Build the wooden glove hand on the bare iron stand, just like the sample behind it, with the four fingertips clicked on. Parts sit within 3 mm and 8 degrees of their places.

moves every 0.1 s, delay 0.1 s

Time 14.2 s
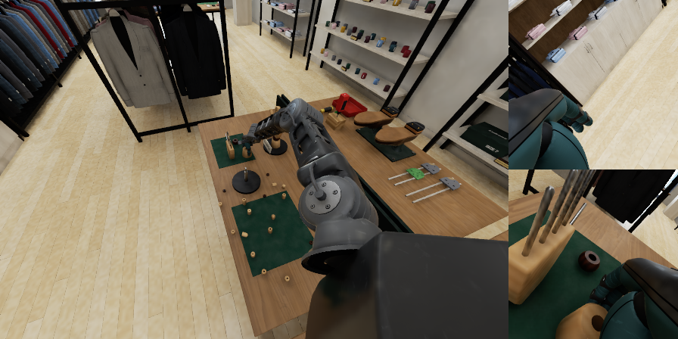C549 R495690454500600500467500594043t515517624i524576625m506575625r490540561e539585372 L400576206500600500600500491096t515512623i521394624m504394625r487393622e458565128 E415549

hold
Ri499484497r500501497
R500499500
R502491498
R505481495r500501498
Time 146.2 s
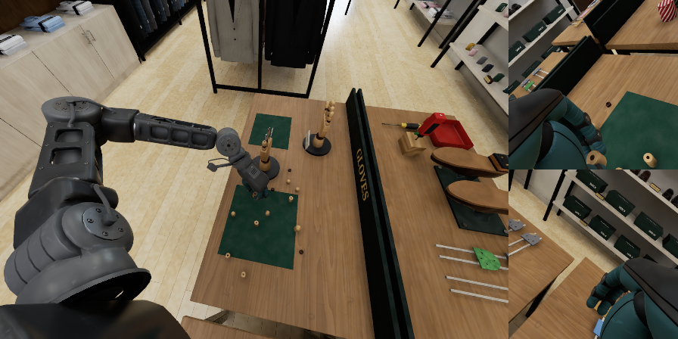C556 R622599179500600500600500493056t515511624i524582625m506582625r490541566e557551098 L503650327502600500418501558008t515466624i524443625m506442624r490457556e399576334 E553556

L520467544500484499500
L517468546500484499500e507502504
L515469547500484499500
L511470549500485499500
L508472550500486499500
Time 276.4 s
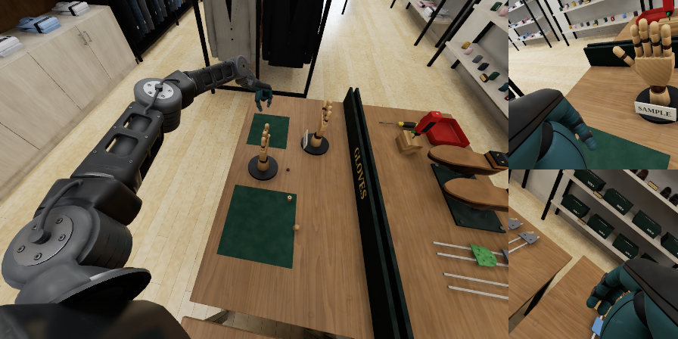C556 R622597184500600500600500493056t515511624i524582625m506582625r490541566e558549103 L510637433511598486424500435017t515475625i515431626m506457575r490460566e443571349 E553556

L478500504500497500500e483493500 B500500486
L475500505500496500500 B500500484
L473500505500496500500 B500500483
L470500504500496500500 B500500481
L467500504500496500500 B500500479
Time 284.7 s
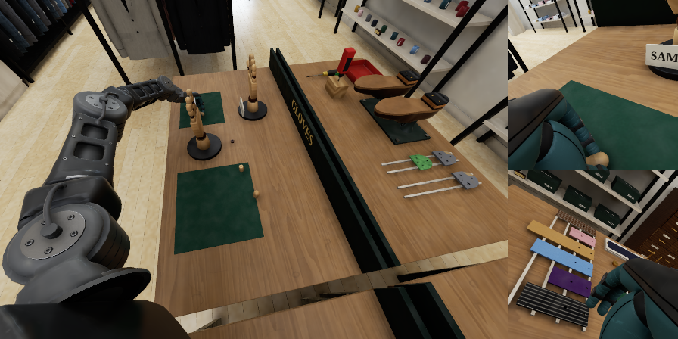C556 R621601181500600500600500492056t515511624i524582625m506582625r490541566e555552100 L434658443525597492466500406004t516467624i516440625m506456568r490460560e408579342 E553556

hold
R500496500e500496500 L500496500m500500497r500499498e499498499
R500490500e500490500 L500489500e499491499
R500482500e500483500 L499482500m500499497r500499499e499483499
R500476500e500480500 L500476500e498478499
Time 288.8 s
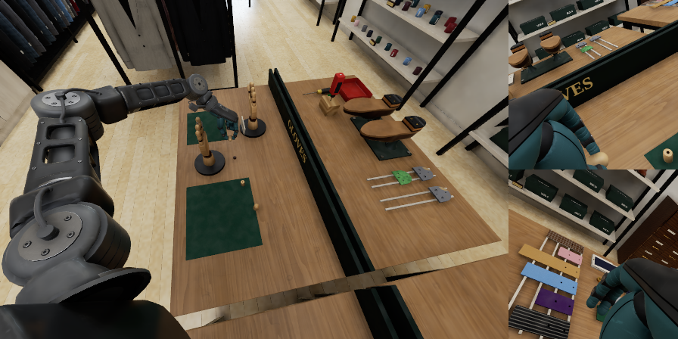C557 R620599177500600500600500492056t515511624i524582625m506582625r490541566e554551097 L475644384500597474400500499005t515467624i516440625m506455563r490458556e397572334 E553556

L508511465500521500500
L508513465500521500500
L506515465500521500500
L505516465500521500500
L504518464500520501500
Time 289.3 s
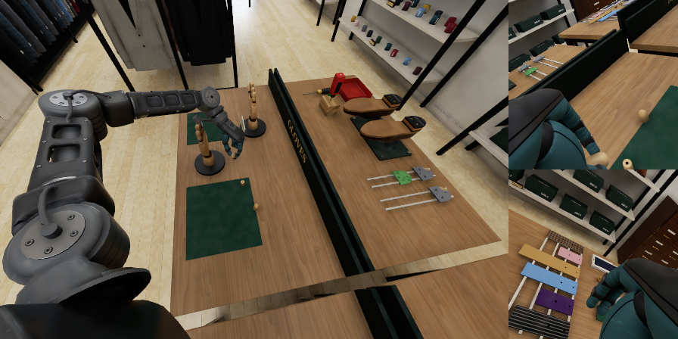C557 R619599177500600500600500492056t515511624i524582625m506582625r490541566e554551097 L479650366491597477406500535005t515467624i516440625m506455563r490458556e399573335 E553556

L503520464500520501500
L501522464499521500500e510501506
L499524464499521500500e511502506
L498527463500521500500e512503506
L497532463500520500500
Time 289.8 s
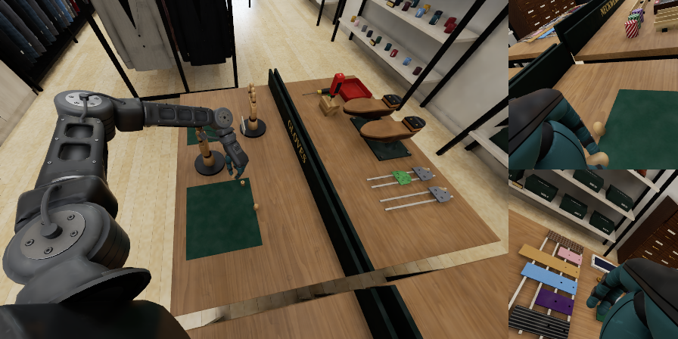C557 R620600177500600500600500492056t515511624i524582625m506582625r490541566e554551097 L479661348483597481425500567005t515467624i516440625m506455563r490458556e403575337 E553556

L496535465500519500500
L495537470500518500500
L496533478500514500500
L497527487500510500500
L499520495
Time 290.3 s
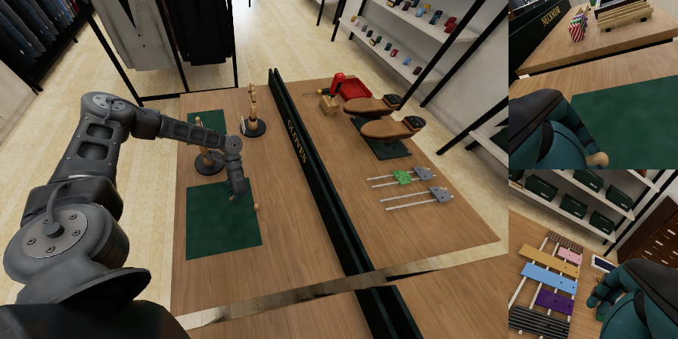C557 R620599177500600500600500492056t515511624i524582625m506582625r490541566e554551097 L477678332478597487450500587005t515467624i516440625m506455563r490458556e411579340 E553556

L500515499
L500512500
L500509500
L500506500
L500503500
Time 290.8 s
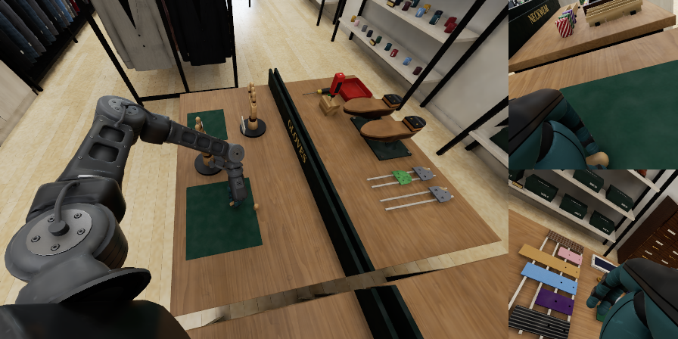C557 R619599177500600500600500492056t515511624i524582625m506582625r490541566e554551097 L476685330477597488454500589005t515467624i516440625m506455563r490458556e415582341 E553556

hold
hold
Lt500492498i501508498r500499500
Lt500497499i500503499r500499500
Lt500501500i500499500r500501500
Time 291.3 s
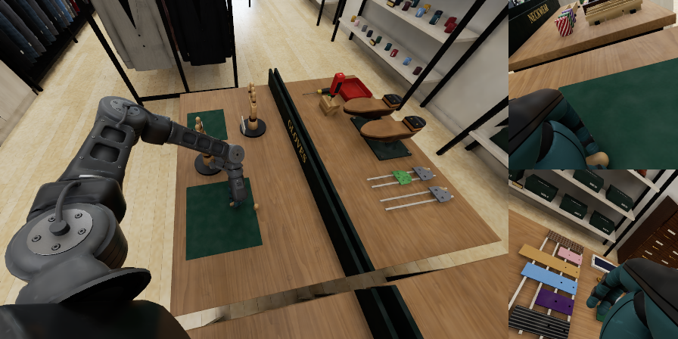C557 R620599177500600500600500492056t515511624i524582625m506582625r490541566e554551097 L476686330477597488454500589005t515467624i515439625m506455563r490457556e415582341 E553556

Lt500503500i500497500r500501500
Lt501505500i500495500
Lt500507500i499493500m500501505r500501504
Lt500505500m500501504r500501505
Li500497500m500501508r500500506
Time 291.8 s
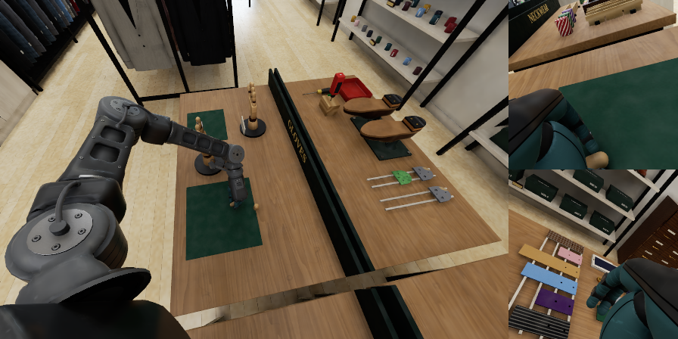C557 R619599177500600500600500492056t515511624i524582625m506582625r490541566e554551097 L476686330477597488454500589013t515472624i515434625m506455564r490458557e415582341 E553556

Lm500500505r500501506
hold
Lm500500502
Lm500500502r500500501
Lm500500502
Lt500501500i500499500m500500502
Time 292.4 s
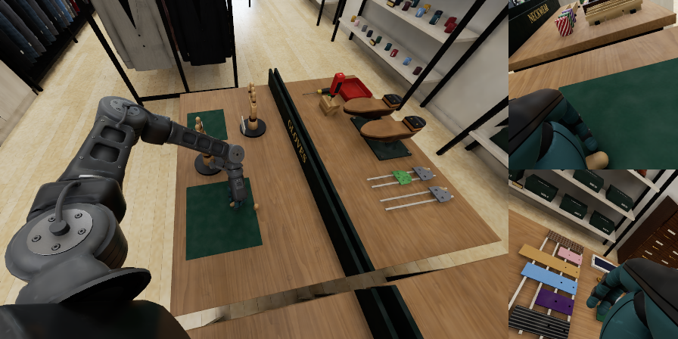C557 R619599177500600500600500492056t515511624i524582625m506582625r490541566e554551097 L476686330477597488454500589017t515475624i515431625m507456572r490460566e415582341 E553556

L499499500502500497500
L498498500504500493500
L496497499506500488500
L496497499508500485500
L496497498509500483500
L496498498509500483500
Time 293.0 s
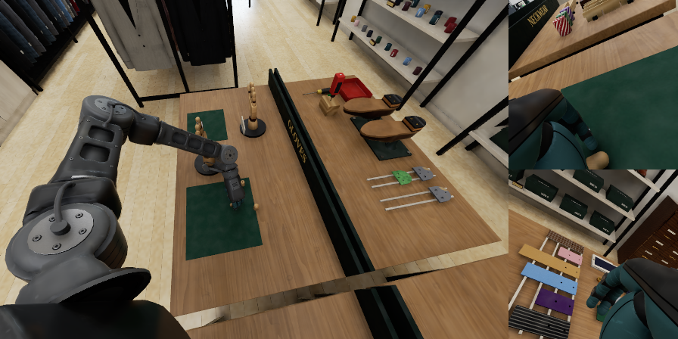C557 R619599177500600501600500492056t515511624i524582625m506582625r490541566e554551097 L476685331492600496454500589018t515476624i515430625m507457574r490460566e407580338 E553556

L496499498509500483500
L497500498509500482500
L497501498509500482500
L496502498509500483500
L497501499509501484500
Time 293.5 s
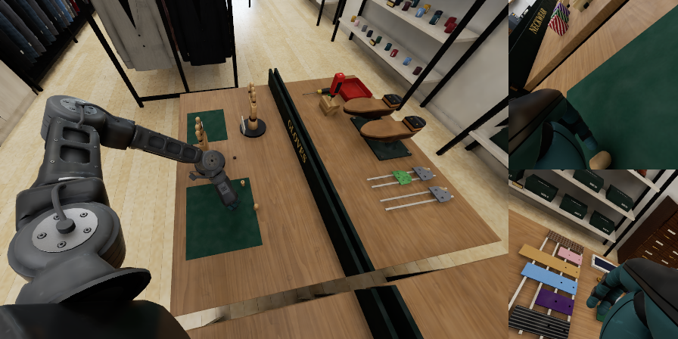C557 R619599177500600501600500492056t515511624i524582625m506582625r490541566e554551097 L475685330522597512454500589018t515476624i515430625m507457574r490460566e395576332 E553556

L497501498508501485500
L498501499507500487500
L498501499505500491500
L500501500503500495500
hold
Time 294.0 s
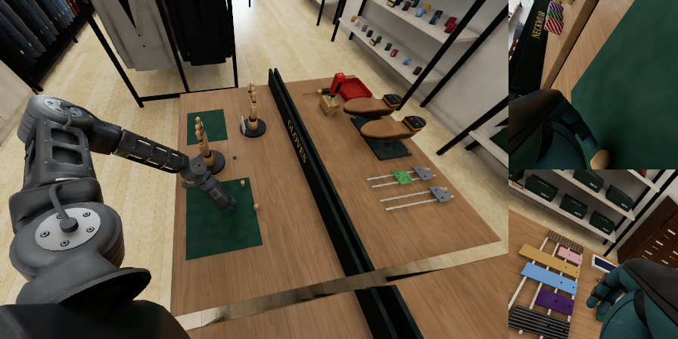C557 R619599177500600500600500492056t515511624i524582625m506582625r490541566e554551097 L475685330544587524454499589018t515476624i515430625m507457574r490460566e389573329 E553556

hold
hold
L500502499499502500500t500496500i500505500
L500504499
Lt500496500i500505500
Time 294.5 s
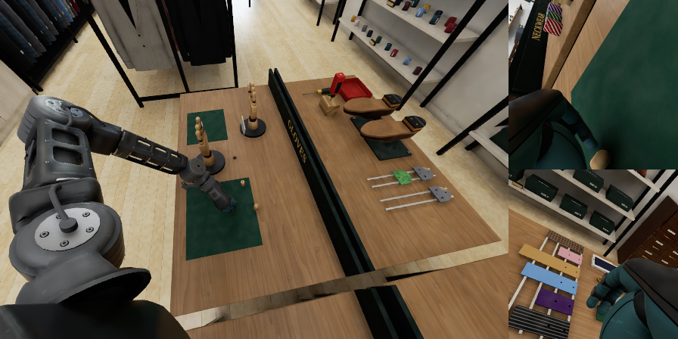C557 R619599177500600500600500492056t515511624i524582625m506582625r490541566e554551097 L475686330546586523455500589015t515474624i515432626m507457574r490460566e390574329 E553556

L500501500500501500500t500496500i500505500
Li500505500
Lt500497500i500506500
Lt500497500i501506500
Lt500496500i501506500
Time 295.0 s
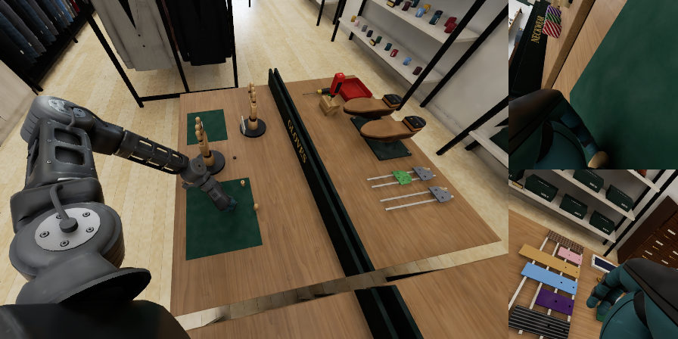C557 R620599177500600500600500492056t515511624i524582625m506582625r490541566e554551097 L475686330546586523456500590007t515469624i515439626m507457574r490460566e390574330 E553556

Lt500498500i500504499
Lt501494498i501507497m500500499r500500499
Lt501489496i502511495m500500497r500500497
hold
Lt501488497i502511497m500500497r500500497
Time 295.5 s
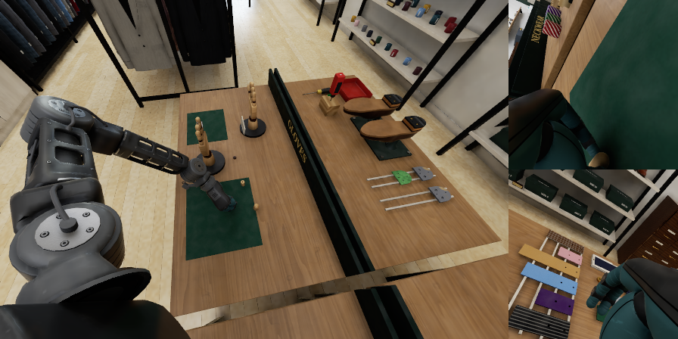C557 R619599177500600500600500492056t515511624i524582625m506582625r490541566e554551097 L475686330546586523456500590005t515469624i516442625m507456572r490460564e390574330 E553556

Lm500500497r500500497
Lm500500497
L501497500498500503500m500500497r500500497
L501495500496499507500
L502494501494499511500t502489497m500500497r500499497
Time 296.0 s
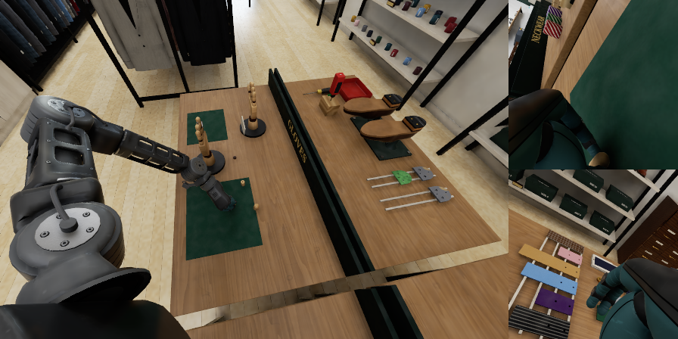C557 R619599177500600500600500492056t515511624i524582625m506582625r490541566e554551097 L475685330544587521456500590004t515468624i517441626m507456567r490460560e390574330 E553556

L502495501493499514500
L503496502492499517500m500500497r500499498
L504496502491498518500
L504496502490498518500i501511496m500499498r500499499
L504497501490498518500
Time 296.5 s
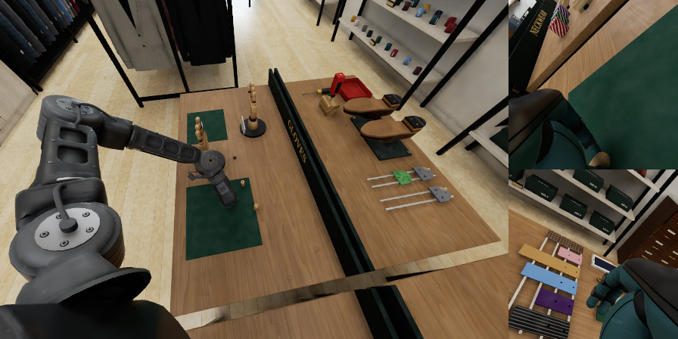C557 R620599177500600500600500492056t515511624i524582625m506582625r490541566e554551097 L475683330519598509454500589005t515468624i517441626m507456564r490458557e394575332 E553556

L504498502491498518500
L505498502491499518500e528506514
L504499502490499518500
L505499502490499517500
L503501501490498517500
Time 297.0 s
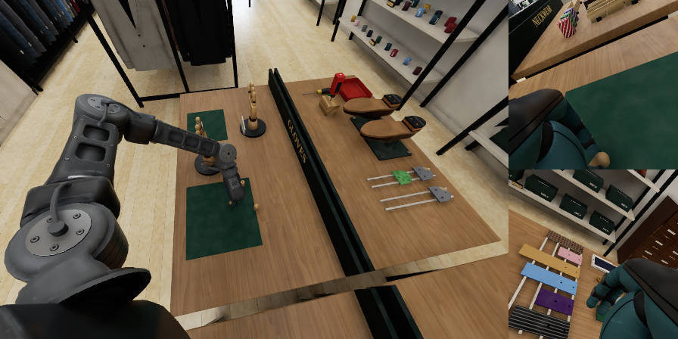C557 R620599177500600500600500492056t515511624i524582625m506582625r490541566e554551097 L476683330487599493452500588005t516468624i516442626m507455563r490458556e407579338 E553556

L504501501490498517500
L504501501490498518500
L504502501490499517500
L503503501490499517500
L503503501490499517500
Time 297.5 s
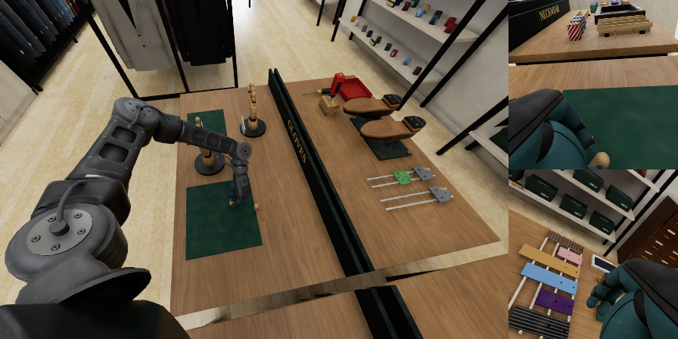C557 R620599177500600500600500492056t515511624i524582625m506582625r490541566e554551097 L477683330459588475449500586005t516468624i516442626m507455563r490458556e422584342 E553556

L504504501490499517500e538514501
L503505501489499517500
L503505502490499517500
L501505501490499516500
L501504500492499513500
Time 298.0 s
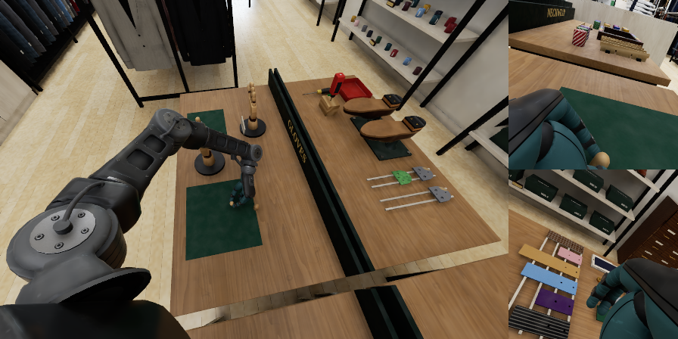C557 R619599177500600500600500492056t515511624i524582625m506582625r490541566e554551097 L477684331436566460447500585005t516468624i516442626m507455563r490458556e441592342 E553556

L501504500494499510500
L501505501
L500507500498500503500
hold
L500502500500500500500
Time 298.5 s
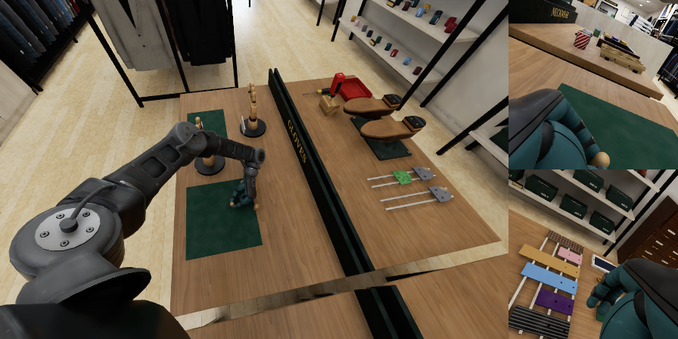C557 R619599177500600500600500492056t515511624i524582625m506582625r490541566e554551097 L477686330429553455446500584005t516468624i516442626m507455563r490458556e450600338 E553556

hold
hold
Lt501491497i501508497r500499500
Lt500497499i500503499r500499500
Lt500501500i500499500r500501500
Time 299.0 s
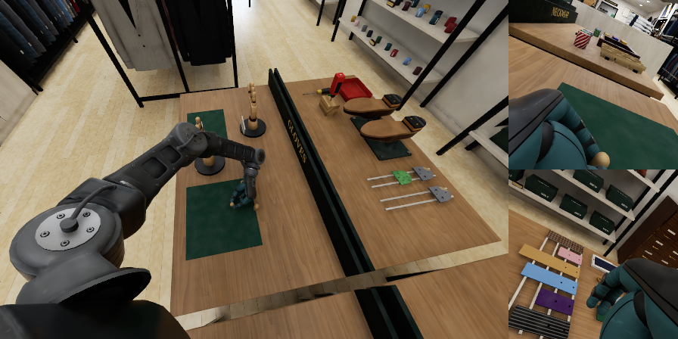C557 R620599177500600500600500492056t515511624i524582625m506582625r490541566e554551097 L477686330429554455446500584005t515468624i516441626m507455563r490457556e450601338 E553556

Lt500503500i500497500r500501500
Lt500505500i500495500
Lt500510500i499488500m500501505r500501504
Lt500505500i499491500m500501504r500502506
Li500495500m500501508r500502506
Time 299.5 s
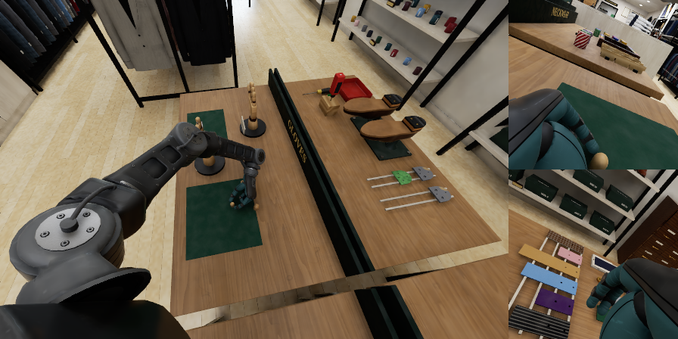C557 R620599177500600500600500492056t515511624i524582625m506582625r490541566e554551097 L477686330429554455446500584017t515476624i515432626m507456565r490459558e450601338 E553556

Lm499500506r500501506
Lm499500506
Lm500500502
Lm500500502
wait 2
L506491504
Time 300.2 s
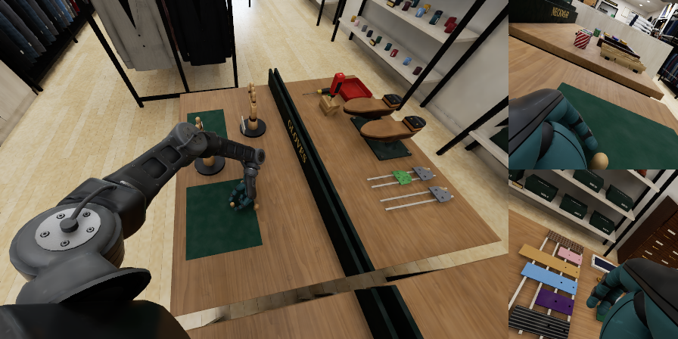C557 R619599177500600500600500492056t515511624i524582625m506582625r490541566e554551097 L477686330429554455446500584019t515477624i516430626m506457574r490460565e450601338 E553556

L511481507
L516469511e503483506
L516464511e501480507
L510466507e496480507
L503474502
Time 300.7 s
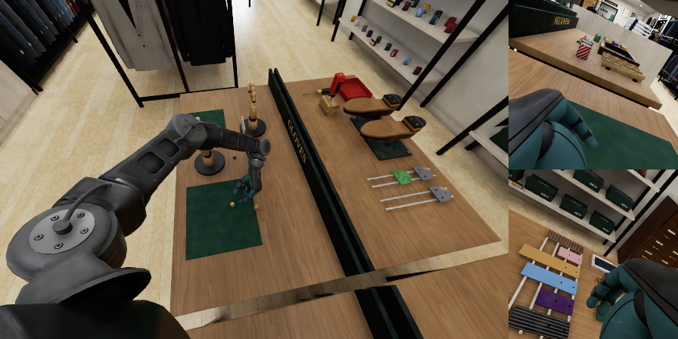C557 R620599177500600500600500492056t515511624i524582625m506582625r490541566e554551097 L484674334429554455446500584019t515477624i516430626m506457574r490460565e451595340 E553556

L499486499
hold
L500500500
hold
hold
Lt500504501i500495501m500500505
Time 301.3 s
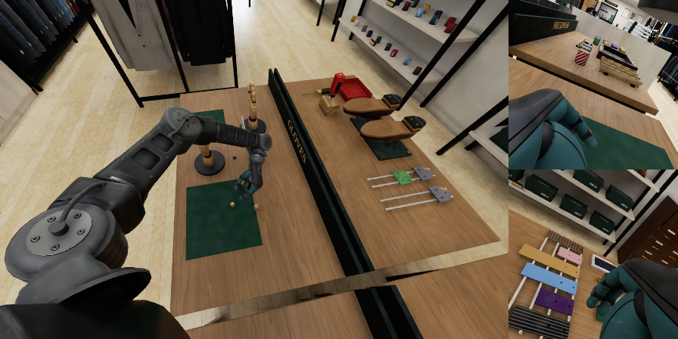C557 R619599177500600500600500492056t515511624i524582625m506582625r490541566e554551097 L484669335429554455446500584019t515477624i516430626m506457574r490460565e449591342 E553556

Lt499514502i501484502m499496522
Lt500526501i503473500m498473543
Lt500530498i507473498m499448544
Lt500522497i506481497m501447527
Li505491497m502462507
